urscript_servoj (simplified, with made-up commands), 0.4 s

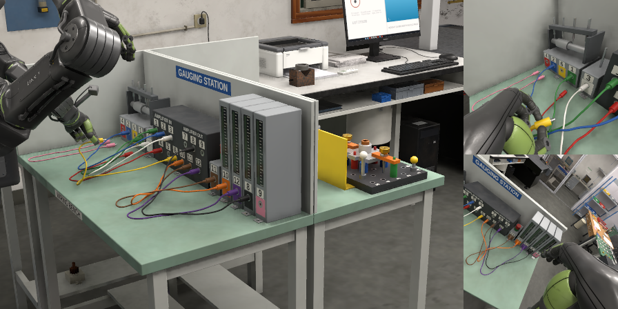R joints 142 50 -78 120 111 -105 75, 302 -166 440, 0 0 -100, 100 0 0, 96, tips 15 -12 123, 21 106 124, 4 106 125, -13 107 122, -28 104 102. L joints 103 62 -125 130 -143 89 -19, 453 323 90, 47 -11 -88, -27 -96 -2, 2, tips 18 -35 106, 19 -58 108, 6 -45 62, -10 -43 56, -22 -41 51. Torso joints 380. Base. Camera -256 -1625 710, 49 81 -31, 85 -53 -3
right: servoj([2.4798, 0.8644, -1.3572, 2.1010, 1.9385, -1.8317, 1.3046])
right: rq_move(0)
right: set_thumb([0.015, -0.012, 0.123])
right: set_index([0.021, 0.106, 0.124])
right: set_middle([0.004, 0.106, 0.125])
right: set_ring([-0.013, 0.107, 0.122])
right: set_little([-0.028, 0.104, 0.102])
left: servoj([1.8017, 1.0814, -2.1810, 2.2678, -2.4998, 1.5538, -0.3320])
left: rq_move(251)
left: set_thumb([0.018, -0.035, 0.106])
left: set_index([0.019, -0.058, 0.108])
left: set_middle([0.006, -0.045, 0.062])
left: set_ring([-0.010, -0.043, 0.056])
left: set_little([-0.022, -0.041, 0.051])
set_torso([0.380])
set_base([0.000, 0.000, 0.0000])

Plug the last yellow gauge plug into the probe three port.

right: servoj([2.4777, 0.8660, -1.3583, 2.1066, 1.9369, -1.8294, 1.3072])
left: servoj([1.7848, 1.2104, -2.1388, 2.0333, -2.4898, 1.3956, -0.5267])
left: rq_move(254)
left: set_thumb([0.018, -0.043, 0.102])
left: set_index([0.020, -0.050, 0.103])
left: set_middle([0.006, -0.045, 0.063])
left: set_ring([-0.011, -0.043, 0.056])
left: set_little([-0.021, -0.041, 0.052])
set_torso([0.381])
set_base([0.000, 0.000, 0.0002])
